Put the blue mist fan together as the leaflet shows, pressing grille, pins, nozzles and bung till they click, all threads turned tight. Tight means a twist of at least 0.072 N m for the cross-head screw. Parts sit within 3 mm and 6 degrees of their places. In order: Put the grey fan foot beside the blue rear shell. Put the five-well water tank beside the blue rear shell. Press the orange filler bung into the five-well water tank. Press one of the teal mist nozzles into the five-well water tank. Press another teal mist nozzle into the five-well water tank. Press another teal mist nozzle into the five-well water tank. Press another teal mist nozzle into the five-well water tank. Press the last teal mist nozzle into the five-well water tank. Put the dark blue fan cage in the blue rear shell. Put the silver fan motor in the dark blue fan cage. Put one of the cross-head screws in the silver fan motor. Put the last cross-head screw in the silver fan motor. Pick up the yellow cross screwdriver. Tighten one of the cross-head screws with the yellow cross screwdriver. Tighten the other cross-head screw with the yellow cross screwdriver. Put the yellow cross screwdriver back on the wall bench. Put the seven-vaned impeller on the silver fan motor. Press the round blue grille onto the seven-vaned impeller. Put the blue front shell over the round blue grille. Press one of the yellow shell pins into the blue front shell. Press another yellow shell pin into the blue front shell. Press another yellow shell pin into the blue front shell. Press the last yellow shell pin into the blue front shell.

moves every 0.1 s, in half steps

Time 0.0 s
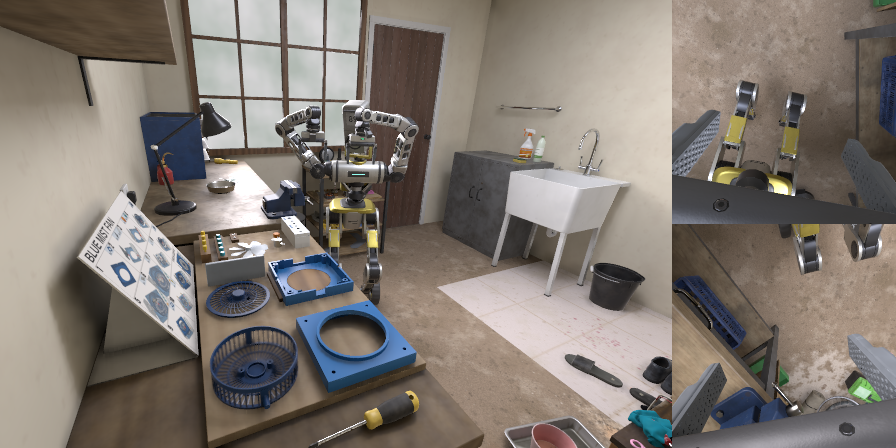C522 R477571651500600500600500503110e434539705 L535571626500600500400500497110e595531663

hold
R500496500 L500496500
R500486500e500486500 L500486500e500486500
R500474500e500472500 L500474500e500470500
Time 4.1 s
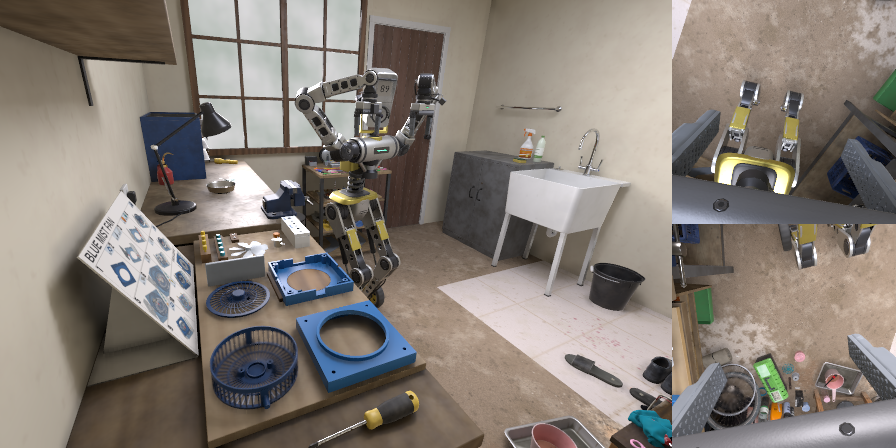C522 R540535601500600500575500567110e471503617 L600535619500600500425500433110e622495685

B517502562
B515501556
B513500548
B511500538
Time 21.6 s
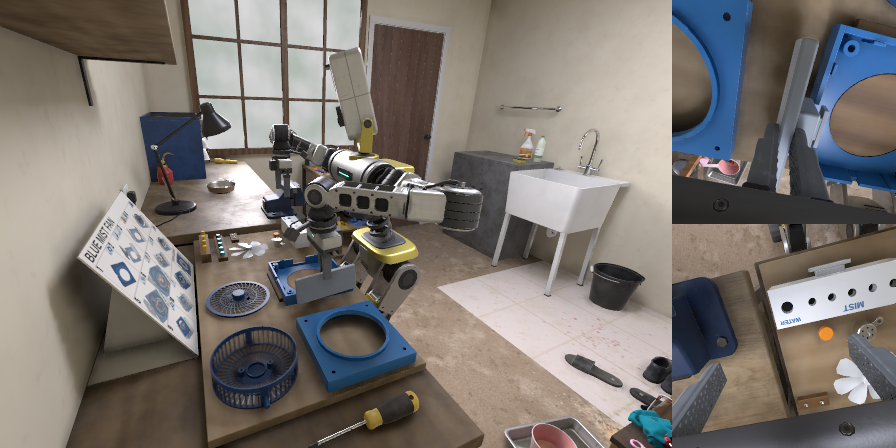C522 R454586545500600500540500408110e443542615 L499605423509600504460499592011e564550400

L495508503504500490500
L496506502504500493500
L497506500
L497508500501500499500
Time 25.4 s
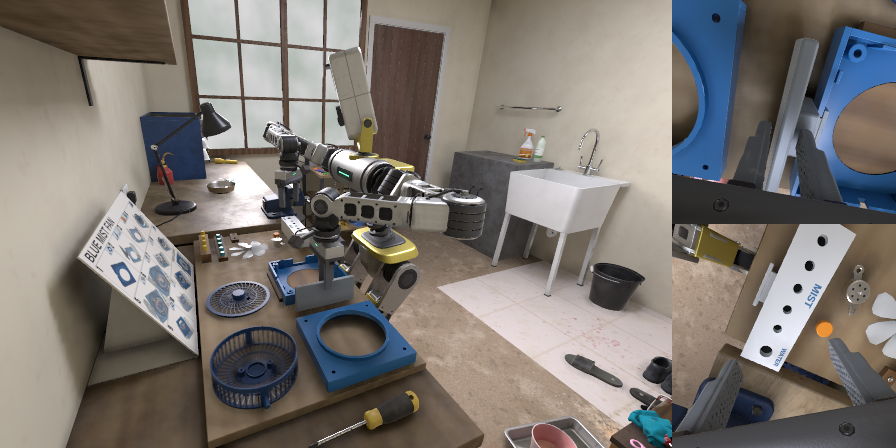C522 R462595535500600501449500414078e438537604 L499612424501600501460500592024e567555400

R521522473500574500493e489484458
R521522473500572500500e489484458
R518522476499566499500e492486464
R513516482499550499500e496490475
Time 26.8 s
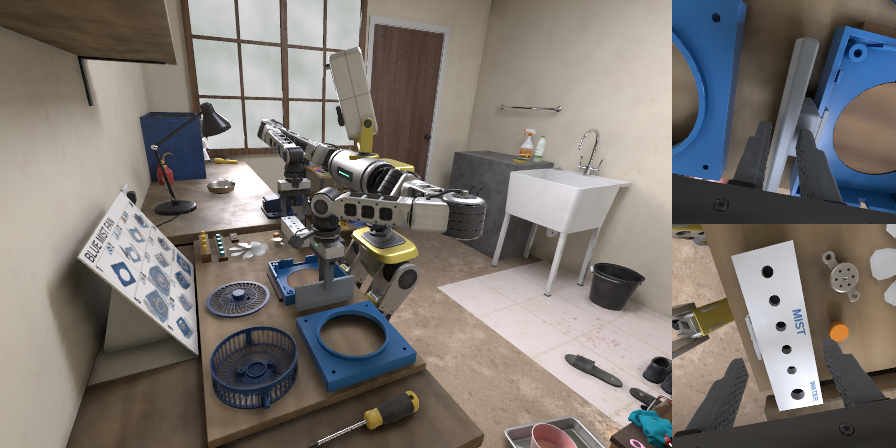C522 R467604529500600501409501460068e435535591 L499612424501600501460500592024e567555400

R500548500499500501500
R500542500
R500532500
R500526500
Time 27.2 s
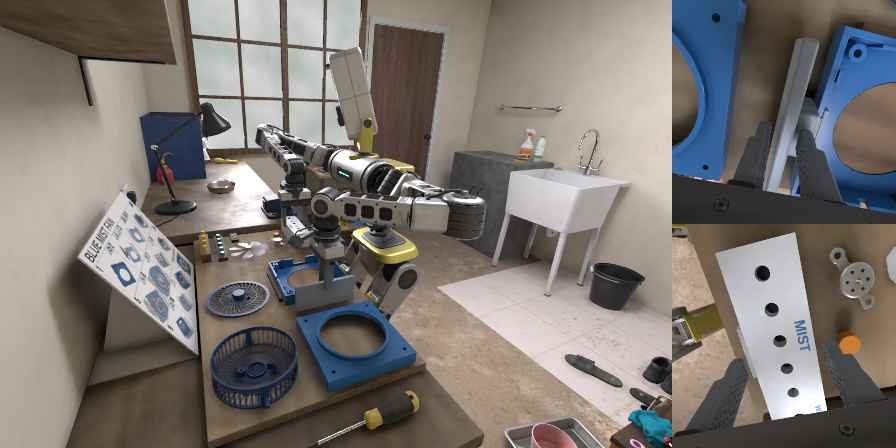C522 R467613529500600500409500460068e433539589 L499612424501600501460500592024e567555400

R500524500
R500514500
R500504500
hold
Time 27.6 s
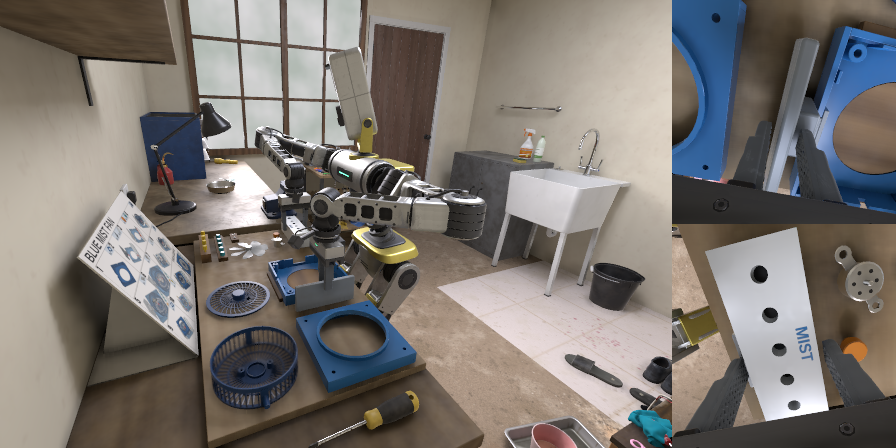C522 R467616529500600500409500460068e432541588 L499612424501600501460500592024e567555400

R500500500500500500481
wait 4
R500500500500500500490
hold
hold
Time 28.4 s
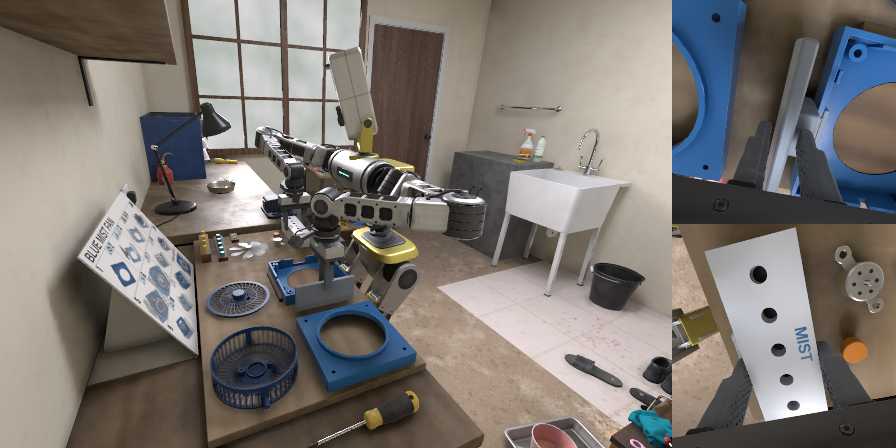C522 R467616529500600500409500460056e432541588 L499612424501600501460500592024e567555400

R500480500
R500458500
R500436497500502500500e516460512
R500424494500508500500
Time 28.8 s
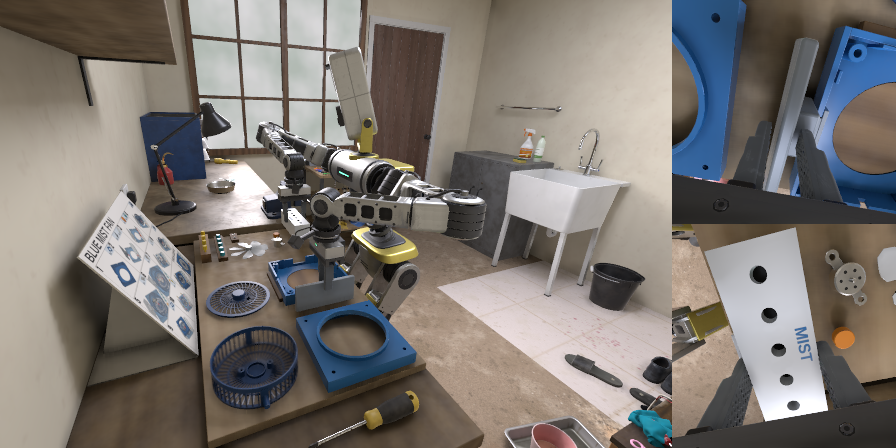C522 R467608529500600500408500460056e434537590 L499612424501600501460500592024e567555400

R502440480500518500500
R504468466500532500500
R507488447500550500500
R509498433500564500500
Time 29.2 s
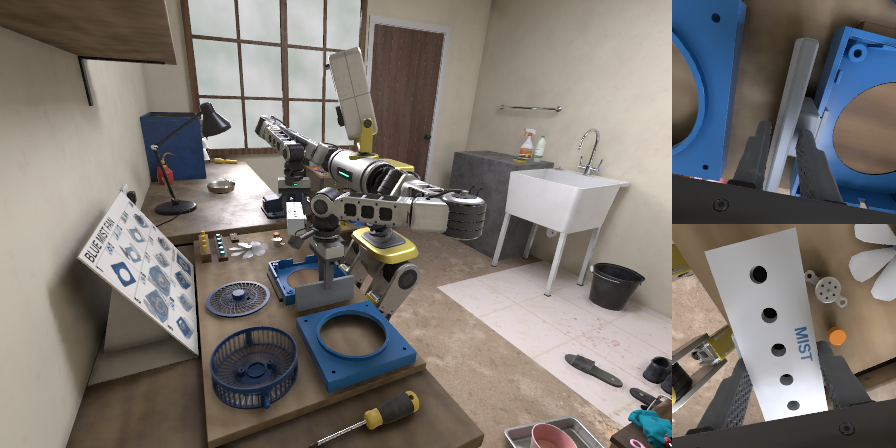C522 R468599519500600500401500490056e435530584 L499612424501600501460500592024e567555400

R510502426500570500500e506474417
R510502426500570500500e511474421
R510502429500570500500e515478425
R510502429499570501500
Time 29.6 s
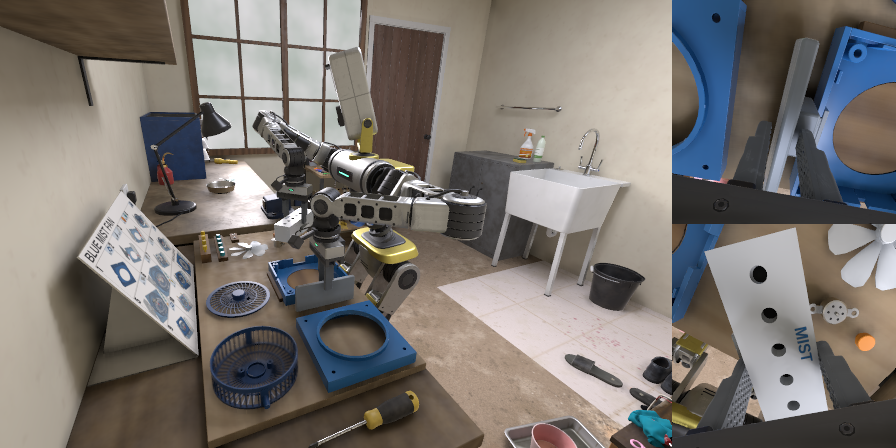C522 R471600504500600501409500541056e437525566 L499612424501600501460500592024e567555400

R508502427499570501500
R508502427499570499500
R510502429499568499500
R509502433499564501500
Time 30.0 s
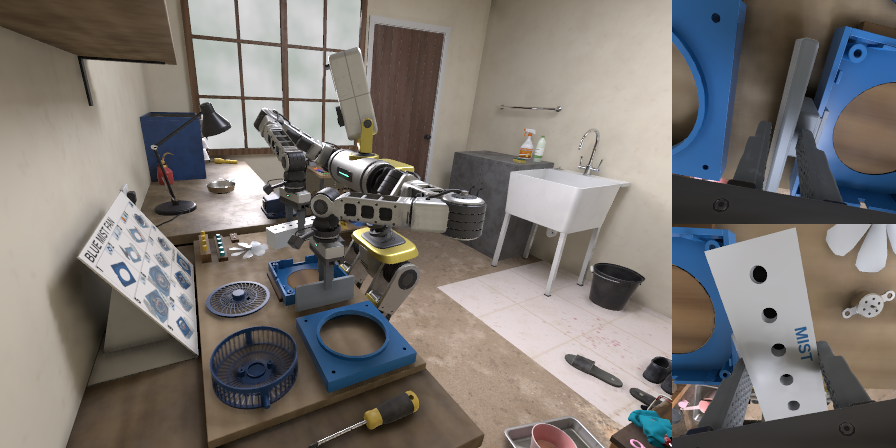C522 R473601488501600501441500581056e442523551 L499612424501600501460500592024e567555400

R508508448499550501500
R505518467500532500500
R500530484500516500500
R500534494
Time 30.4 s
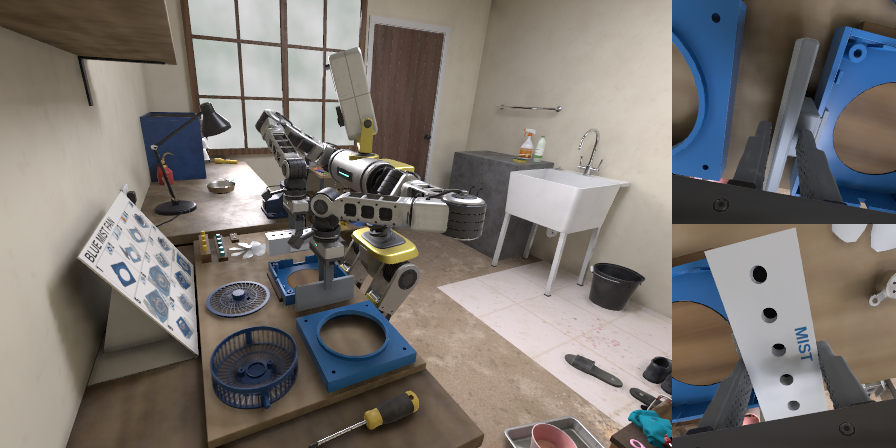C522 R474606481500600500460500592056e446524543 L499612424501600501460500592024e567555400

R500522500
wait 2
R500500500
hold
R499502501499500501500
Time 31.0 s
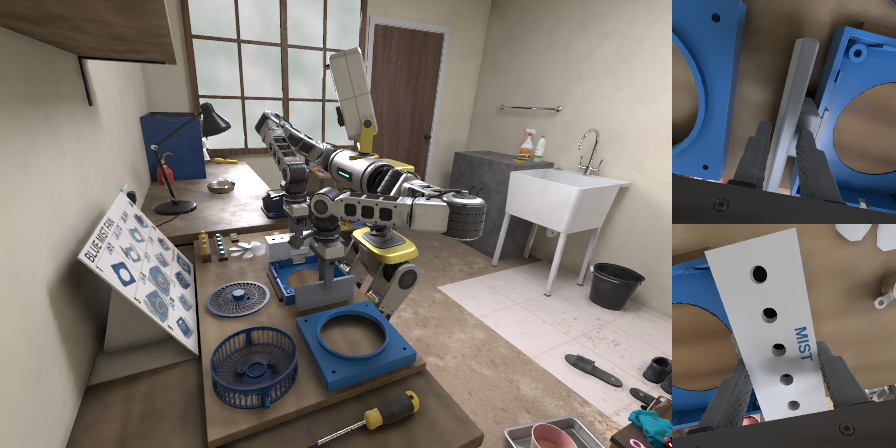C522 R474608481500600500460500592056e445525542 L499612424501600501460500592024e567555400

R495504503498500506500
R496506502496500507500
R500506500495500509500
R501508499496500510500
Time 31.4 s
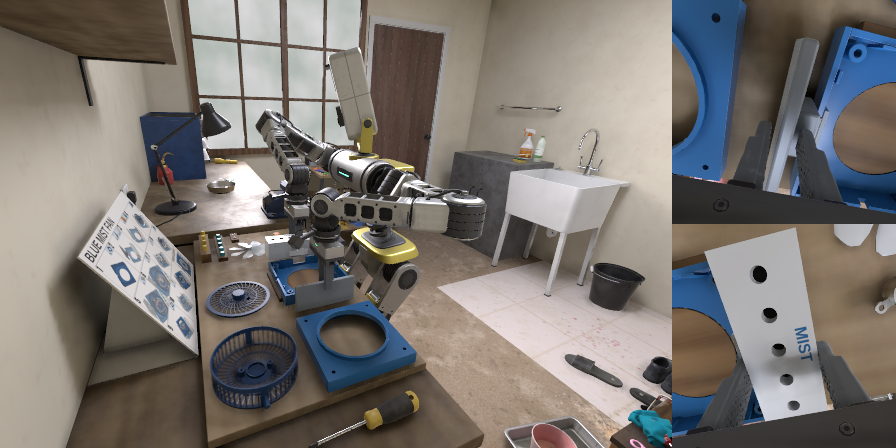C522 R473609482495600497460500592056e446523541 L499612424501600501460500592024e567555400

R503508497496500510500
R503508497
R501508499497500503500
R503506500
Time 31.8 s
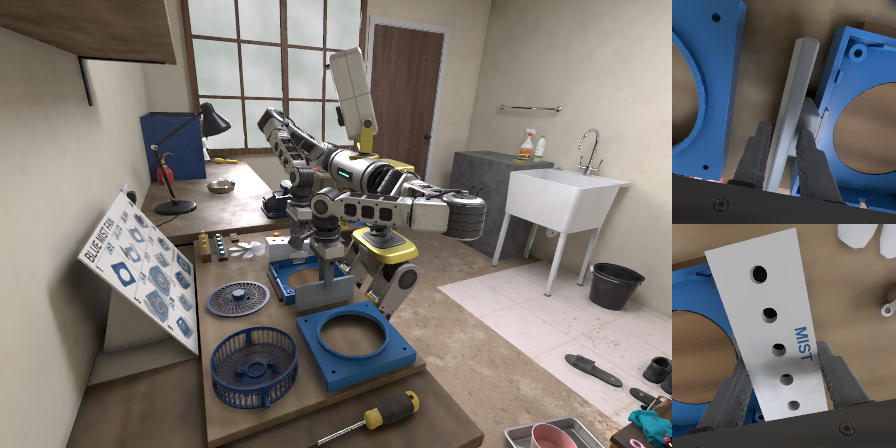C522 R473611481490599495460500592056e448522540 L499612424501600501460500592024e567555400

R504504501
R504502501
R504502504
R504500504
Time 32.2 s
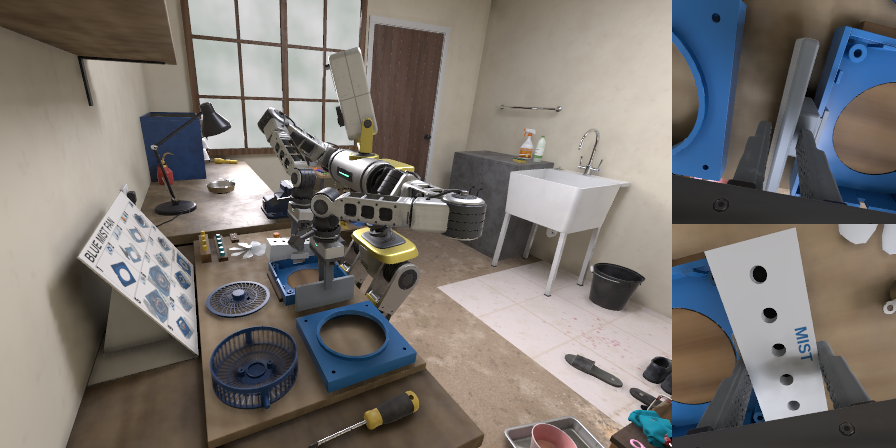C522 R474612482490599495460500592056e448522539 L499612424501600501460500592024e567555400

R503500503
R503504500503500497500
R500508500504500496500
R500508500504500493500
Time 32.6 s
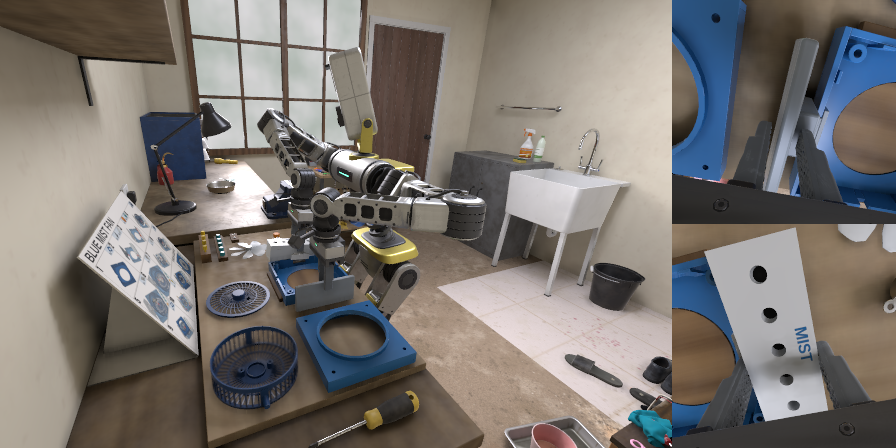C522 R474613482491600496460500592056e448523539 L499612424501600501460500592024e567555400

R497508500504500490500
R497508500504498490500
R497510500505498491500
R499508499504500493500
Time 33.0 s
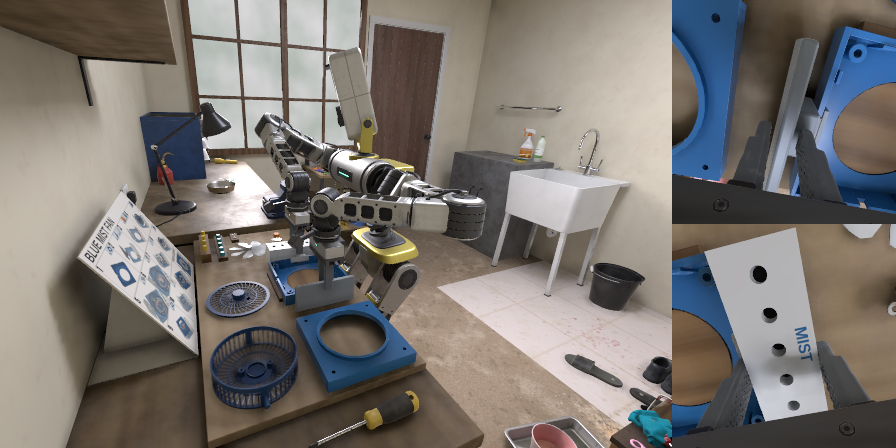C522 R474615482498600499460500591056e445527539 L499612424501600501460500592024e567555400

R499508499
R499506499
R500504500500500500500
R500502500
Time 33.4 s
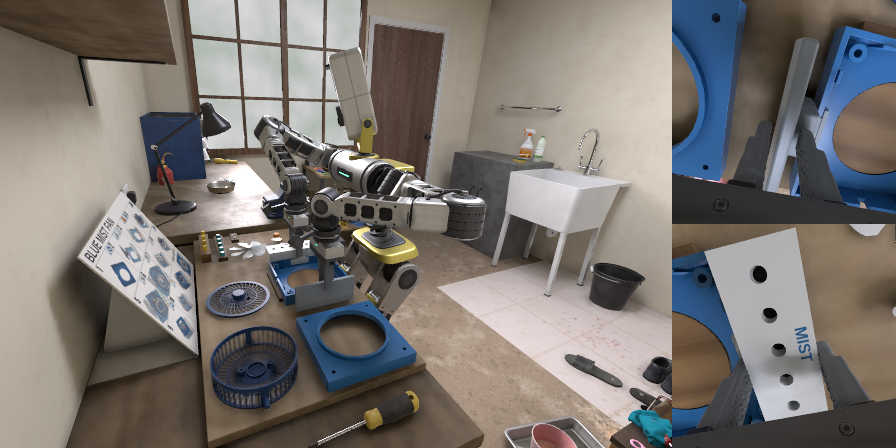C522 R473616481500600500460500592056e445529539 L499612424501600501460500592024e567555400

hold
hold
R500500500500500500513
hold
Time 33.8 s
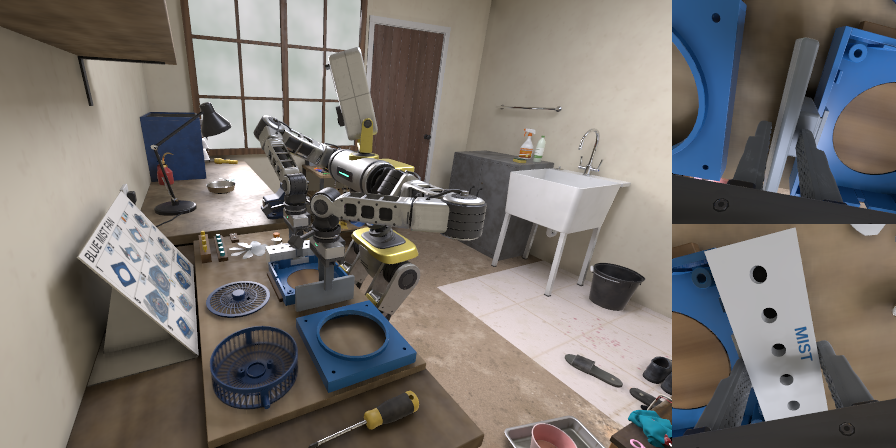C522 R474616482500600500460500592068e445529539 L499612424501600501460500592024e567555400

hold
hold
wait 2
R500482500
R500464500
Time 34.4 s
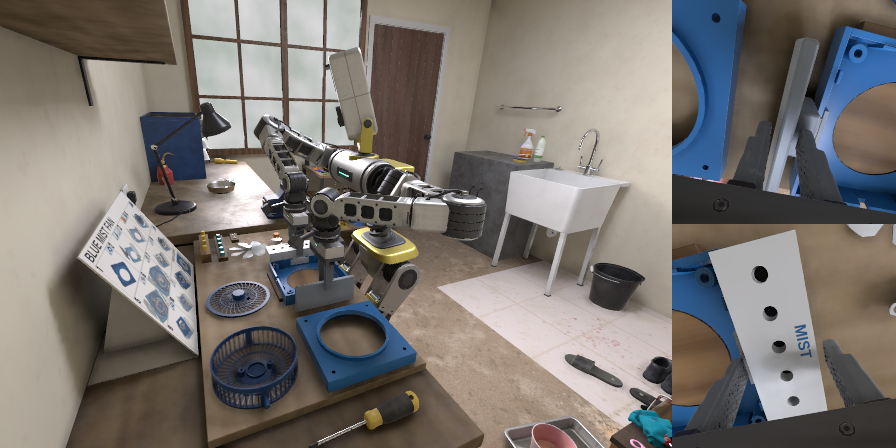C522 R473614481500600500460500592069e445528540 L499612424501600501460500592024e567555400

R498450506
R492448515500500500494
R482464535500498500500e493474544
R472484556500494500486
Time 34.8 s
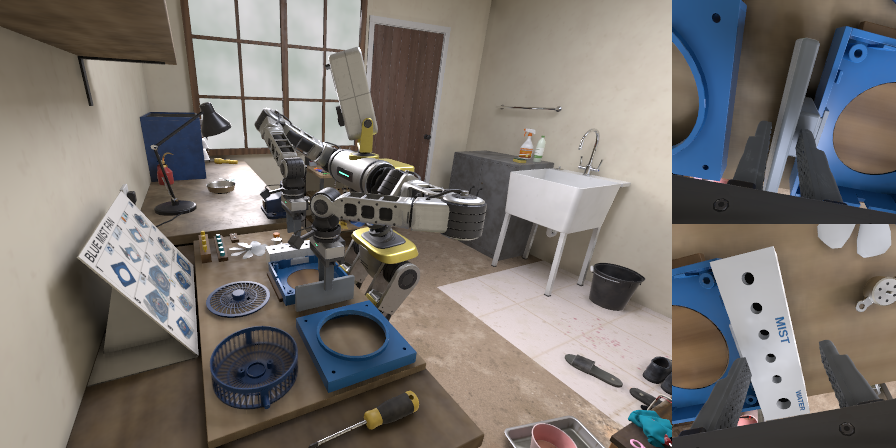C522 R471605487500600500459500591055e444523546 L499612424501600501460500592024e567555400

R461500575500494500500
R454506588500494500492
R452510594501492499500
R452510594501492499492
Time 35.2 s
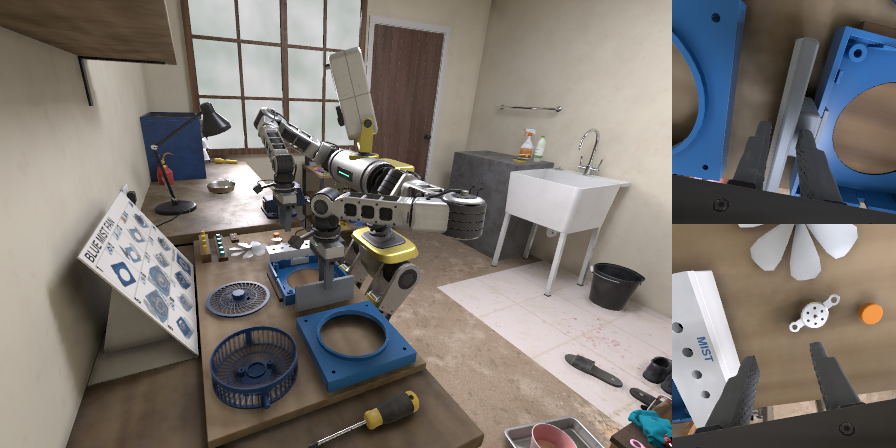C522 R461606506501600500454501589039e439523566 L499612424501600501460500592024e567555400

R453510592501492501500
R456508589501492501496
R462508576500494500500e507512586
R471510557500496500500
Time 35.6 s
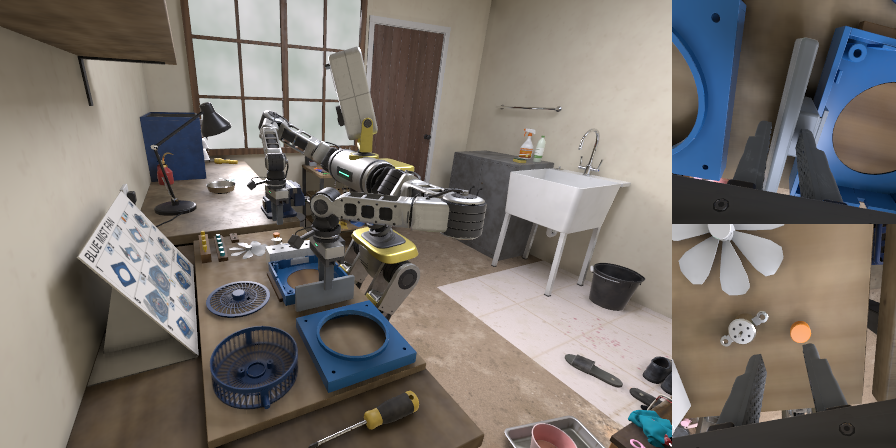C522 R452608522500600499450501586035e438526588 L499612424501600501460500592024e567555400

R485516532
R494522513
R499516501
hold
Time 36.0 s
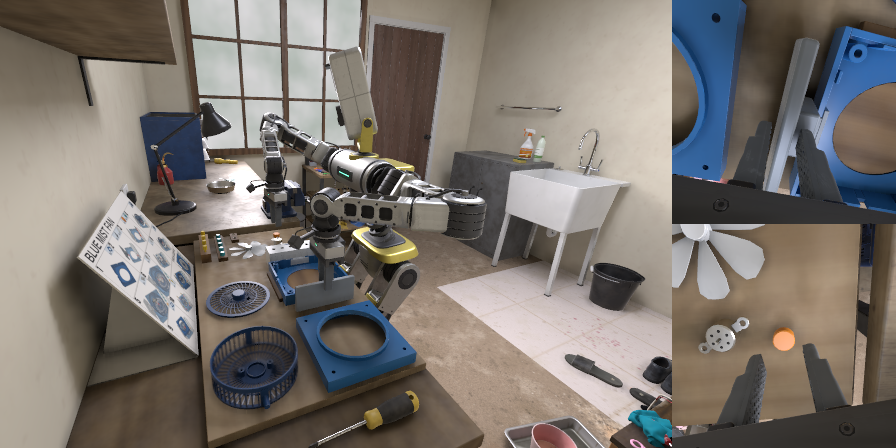C522 R450611526500600500449500586035e437528592 L499612424501600501460500592024e567555400

hold
hold
R500516500
R499532499
R499540499
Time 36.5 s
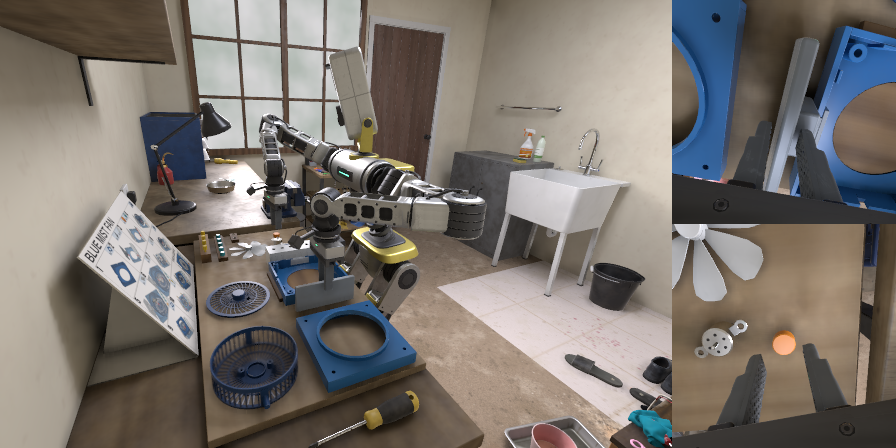C522 R450614526500600500449500586035e436530590 L499612424501600501460500592024e567555400

R500542500
R500536500
R500526500
R500514500500498500500
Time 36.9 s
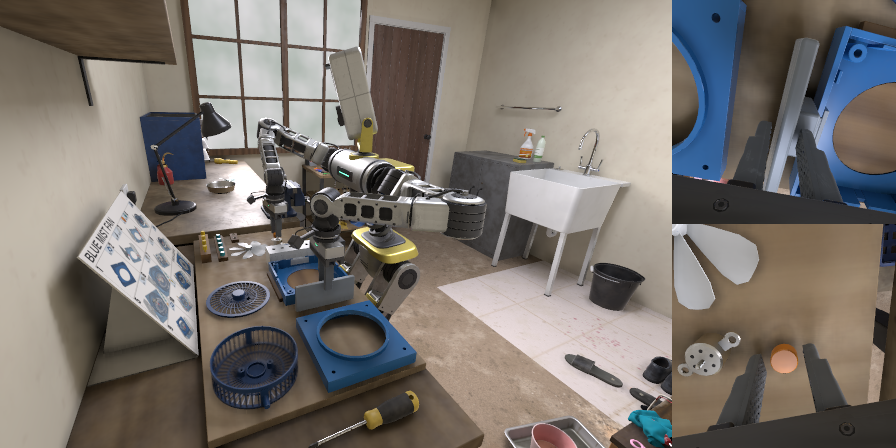C522 R450622526500600500449500586035e434534588 L499612424501600501460500592024e567555400

hold
hold
R500500500500500500475
hold
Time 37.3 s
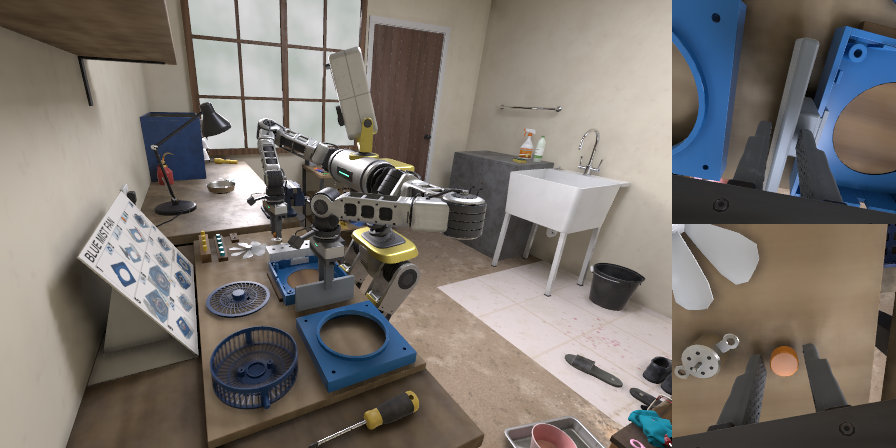C522 R450623526500600500448500586023e434534588 L499612424501600501460500592024e567555400

hold
hold
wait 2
R500482500
R500462500
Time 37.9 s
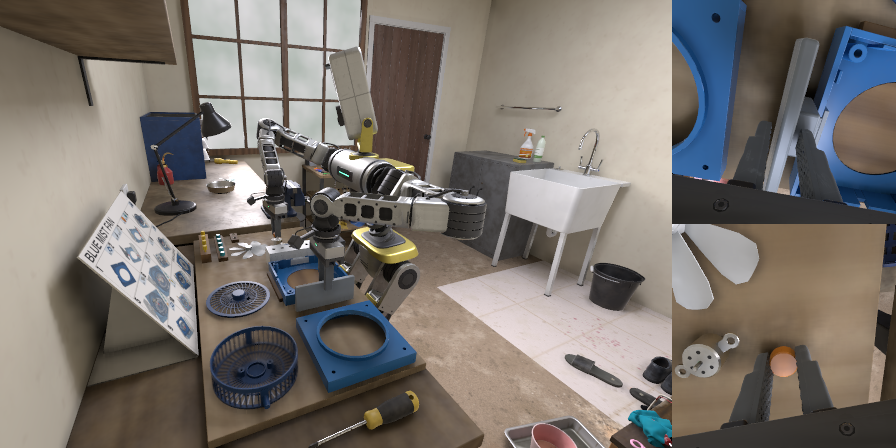C522 R450622526500600500448500586022e434533588 L499612424501600501460500592024e567555400

R503440497
R508428494e520462510
R517438483
R532460470
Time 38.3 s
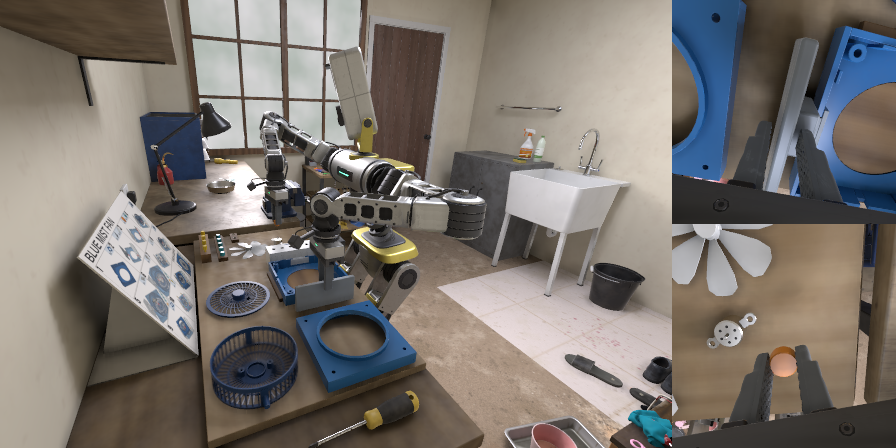C522 R451609525500600499448500586022e438526590 L499612424501600501460500592024e567555400

R552480450
R568492435
R575500427
R576502426e518480393
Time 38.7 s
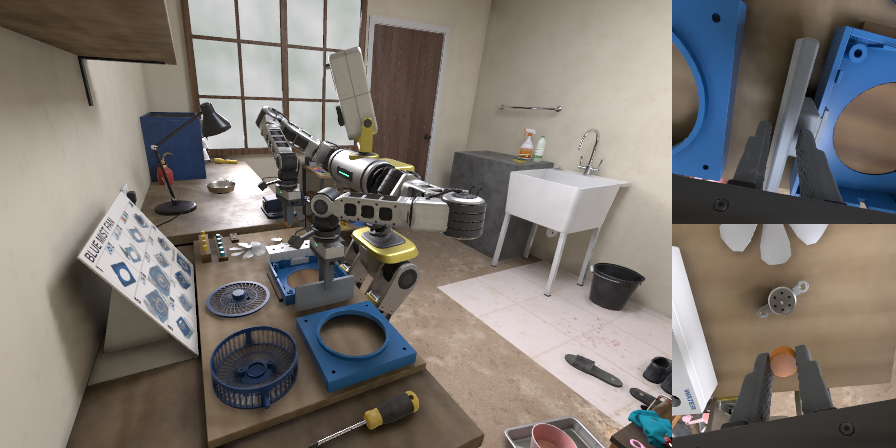C522 R465605511500600500448500586022e439522572 L499612424501600501460500592024e567555400

R578502427
R575500427
R571500432
R566500438
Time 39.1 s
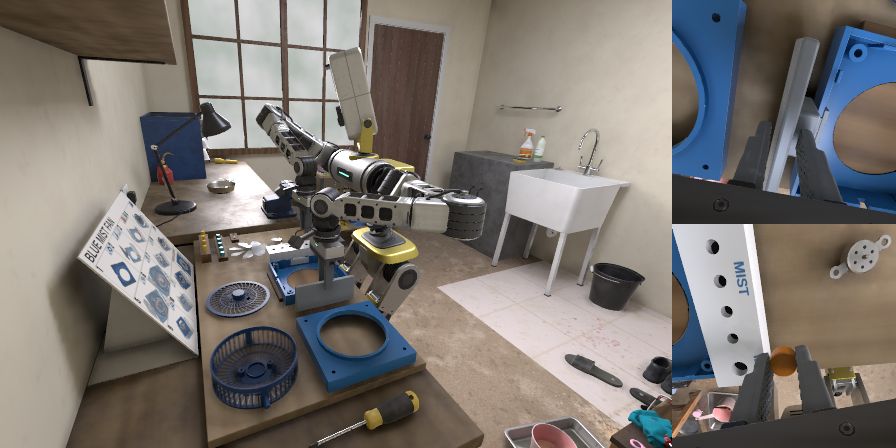C522 R482606496500600500448500586022e445519549 L499612424501600501460500592024e567555400

R550500453
R532500470
R515500486
R504500496
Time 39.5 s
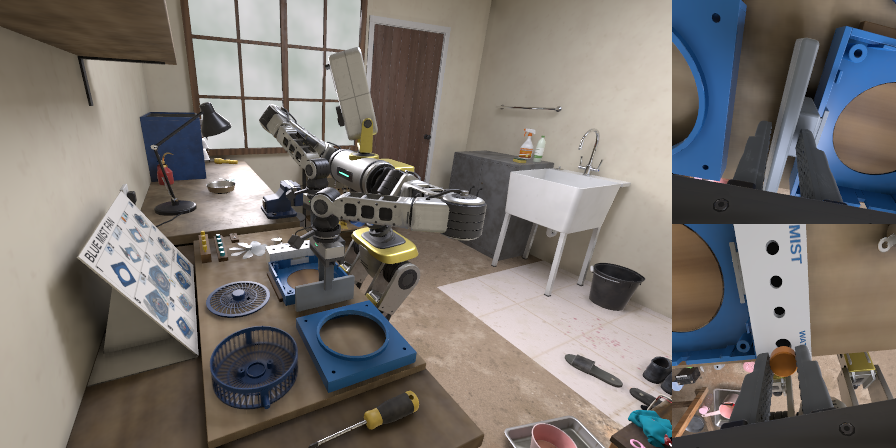C522 R490606489500600500448500586022e450520540 L499612424501600501460500592024e567555400

hold
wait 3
R497500500
hold
hold
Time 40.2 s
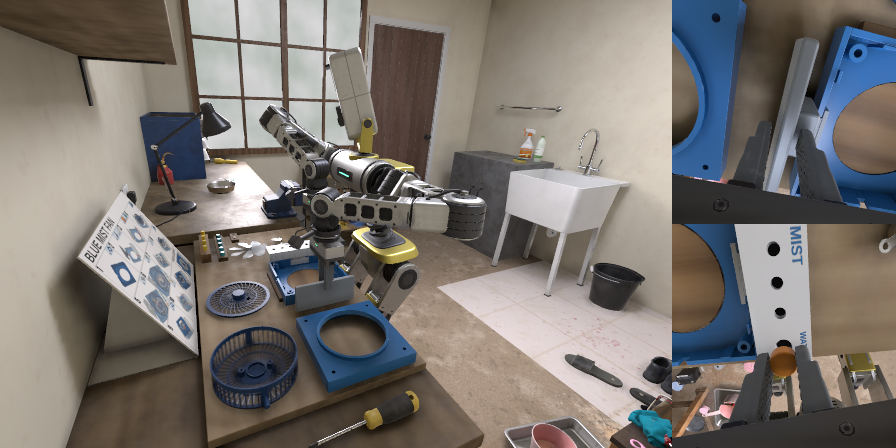C522 R490606489500600500448500586022e450520540 L499612424501600501460500592024e567555400

hold
R500510500
R499520501
R499522501
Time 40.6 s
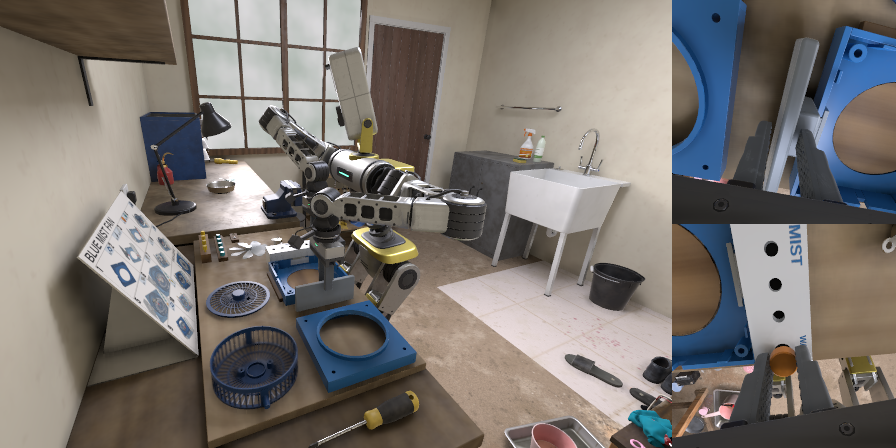C522 R489608489500600500448500586022e450521540 L499612424501600501460500592024e567555400

R500516500
R500510500
hold
R500504500
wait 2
R500510500
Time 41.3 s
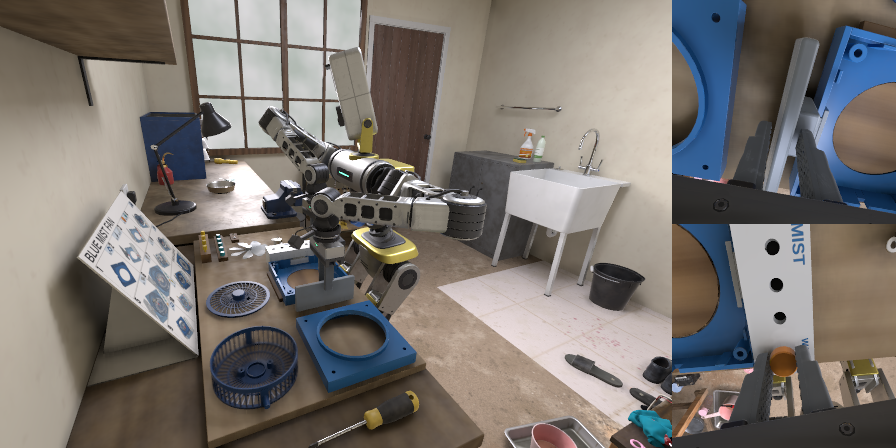C522 R489610489500600500448500586022e449521539 L499612424501600501460500592024e567555400

R500516500
R500520500
R500526500
R500530500
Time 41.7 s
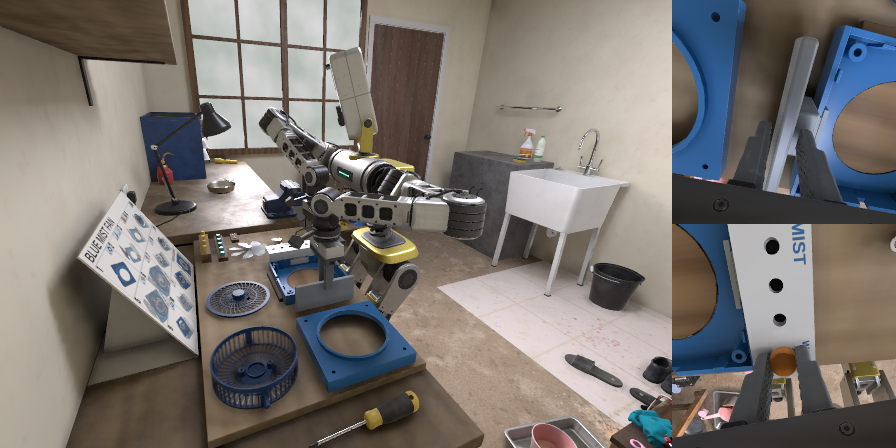C522 R490611489500600500448500586022e450522538 L499612424501600501460500592024e567555400

R500528500
R500524500
R499518501
R499508501
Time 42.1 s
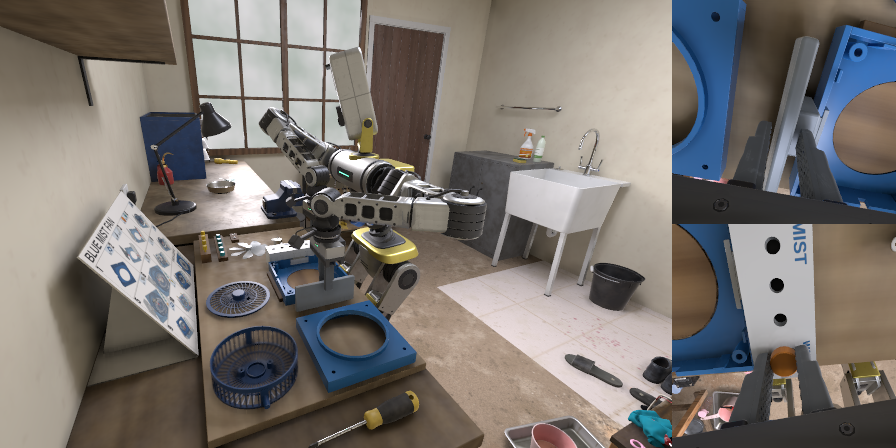C522 R490611489500600500448500586022e450522538 L499612424501600501460500592024e567555400

R499500501
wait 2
R500498500
hold
R500500500500502500512
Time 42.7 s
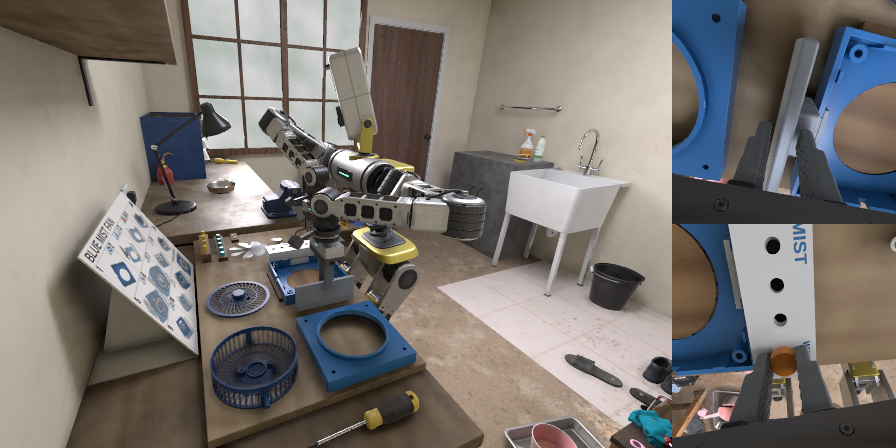C522 R490611489500600500448500585022e449522538 L499612424501600501460500592024e567555400

R500500500
R500500500500500500500
hold
hold
hold
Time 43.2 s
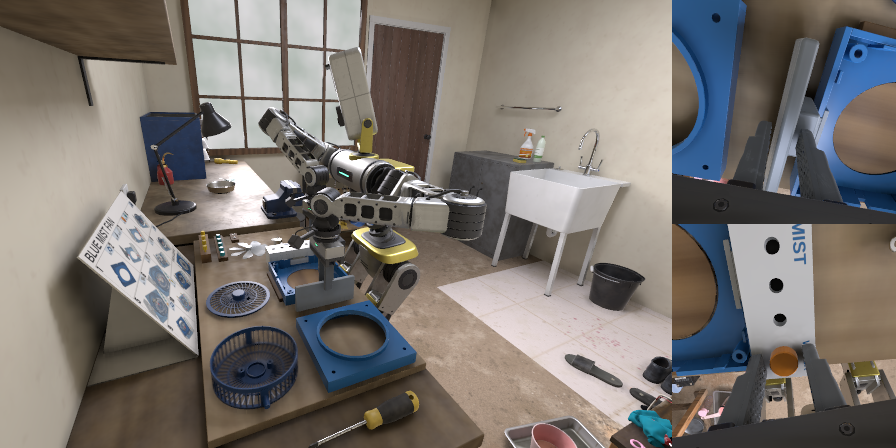C522 R490611489500600500448500586034e449522538 L499612424501600501460500592024e567555400

R500480500
R499462499
R490454499
R477458499
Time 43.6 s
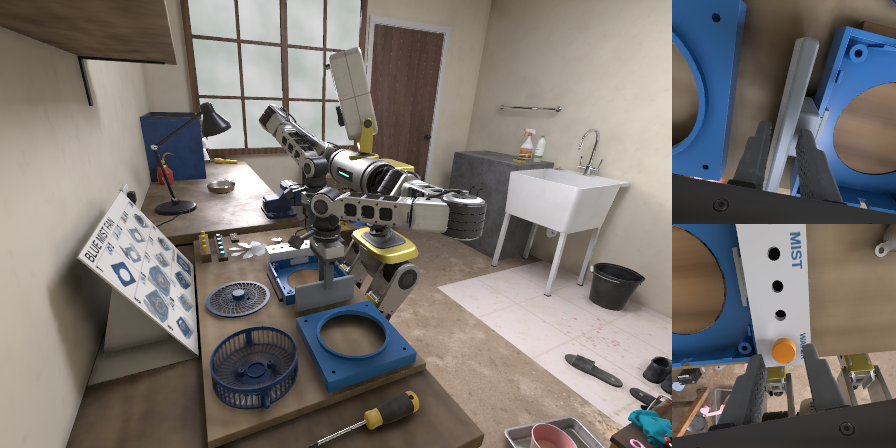C522 R488603489500600500449500586034e449519541 L499612424501600501460500592024e567555400

R447474496
R419492495500500500497
R399504493
R391508494
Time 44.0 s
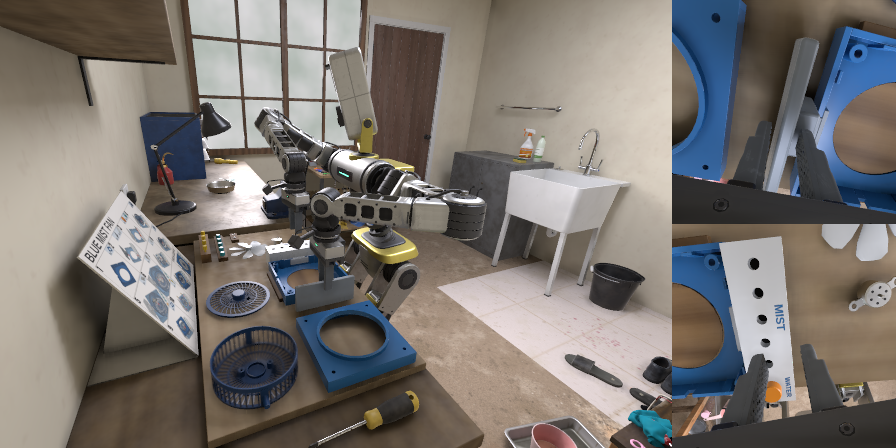C522 R470602487501600500448501586031e443522549 L499612424501600501460500592024e567555400

R389508493501500501500
R389508493
R389506493
R389506493499500501497
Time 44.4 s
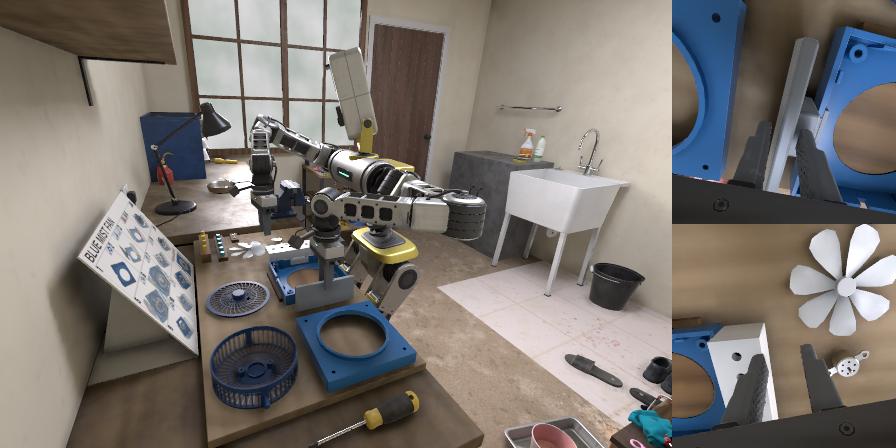C522 R446603485501600500448500586029e438529554 L499612424501600501460500592024e567555400

R389508493e487524502
R390508491
R393506491
R400508492
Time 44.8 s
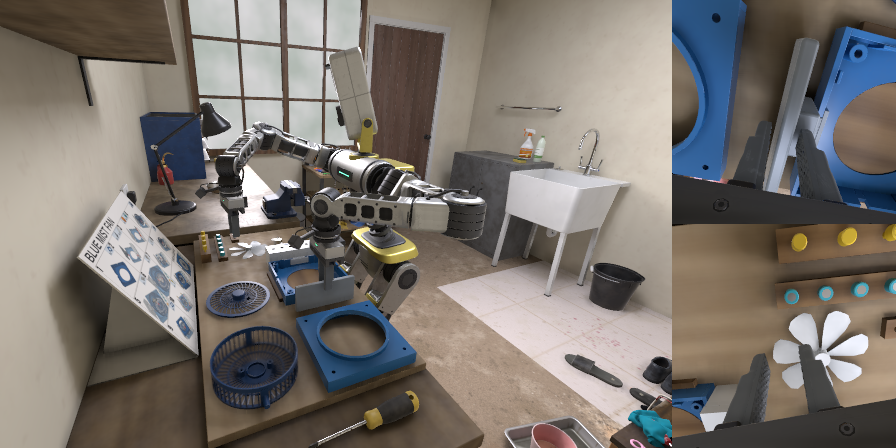C522 R422605484501600500449500586028e435535554 L499612424501600501460500592024e567555400

R427518494
R456528496
R480536498
R494536498
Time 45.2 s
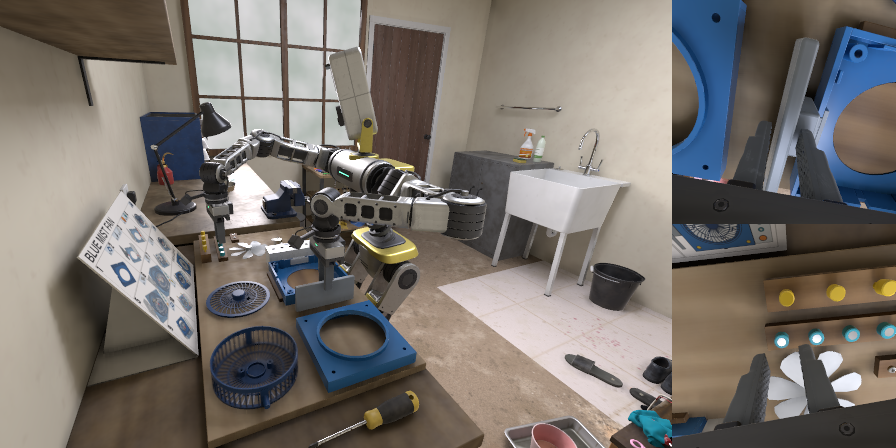C522 R413611483500600500448500586028e434541551 L499612424501600501460500592024e567555400

R501524499
hold
hold
hold
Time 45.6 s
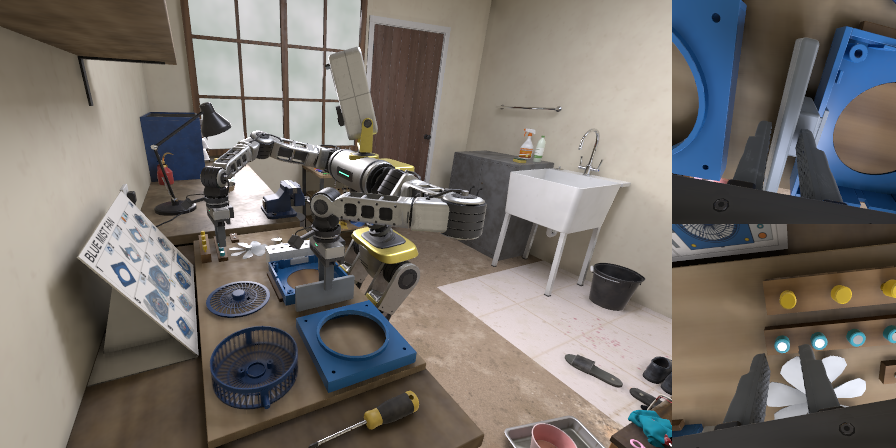C522 R413613483500600500448500586028e434543550 L499612424501600501460500592024e567555400

R500512500
R501526499
R501532499
R500530497
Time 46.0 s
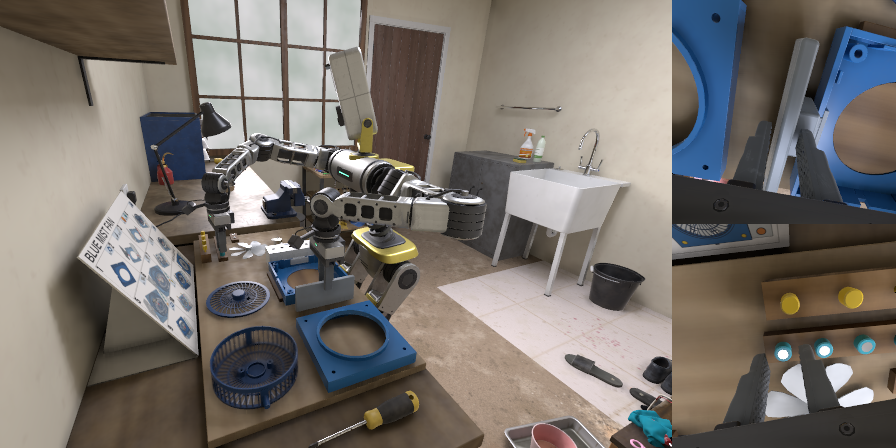C522 R413618483500600500448500586028e434545550 L499612424501600501460500592024e567555400

R499526499
R500524500
hold
hold
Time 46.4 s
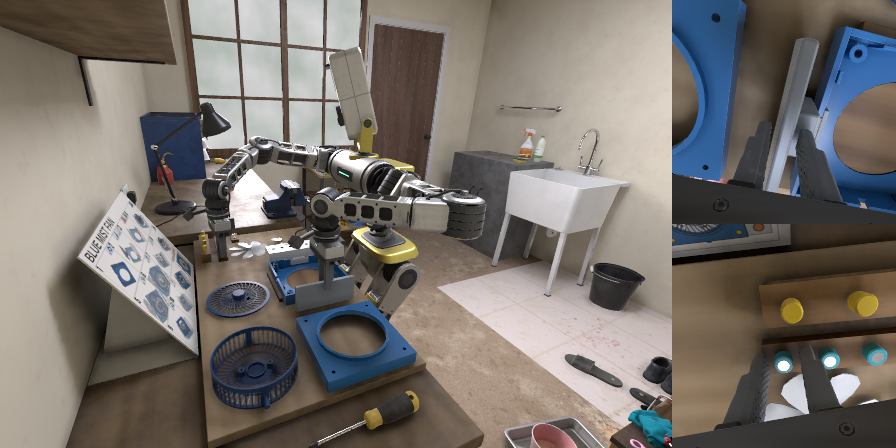C522 R413622483500600500448500586028e433547549 L499612424501600501460500592024e567555400

R500500500
R500500500500500500472
hold
hold
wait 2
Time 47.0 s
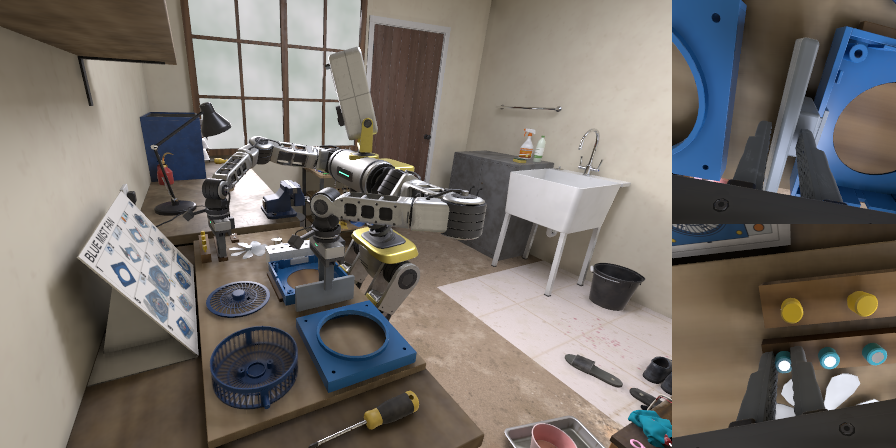C522 R413622483500600500448500586014e433547549 L499612424501600501460500592024e567555400

hold
R500482500
R500462500
R504440501
